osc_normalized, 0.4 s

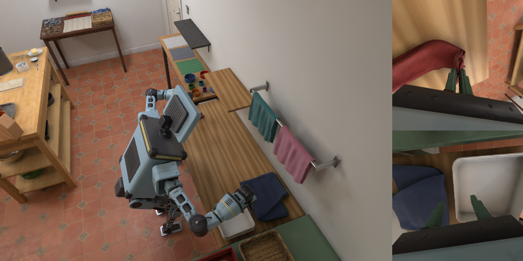R 477 -514 891, 15 0 -99, -97 -18 -14, 60. L 376 496 822, -26 15 -95, -83 47 30, 8. Base. Camera 17 -1094 2349, 19 65 -73, 94 -33 -4

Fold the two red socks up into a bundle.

[0.000, 0.000, 0.000, 0.000, 0.000, 0.000, -0.09, 0.116, -0.050, -0.038, 0.082, 0.173, 0.097, 0.94, 0.000, 0.000, 0.000]
